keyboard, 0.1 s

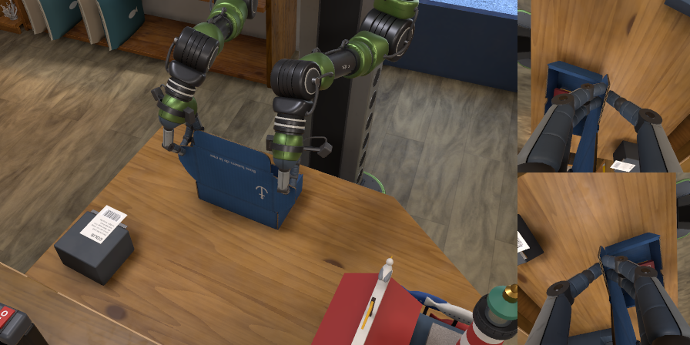R -186 845 860, 0 100 0, 67 0 74, 0, tips 0 -8 145, 12 5 146, -12 10 147. L 40 846 744, 0 100 0, -23 0 -97, 0, tips 0 9 144, 12 -4 146, -12 -8 146. Base. Camera 1014, -2 73 68, 100 2 0

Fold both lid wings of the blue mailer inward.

R> d1 w1 e3 L> w2 q3 j1
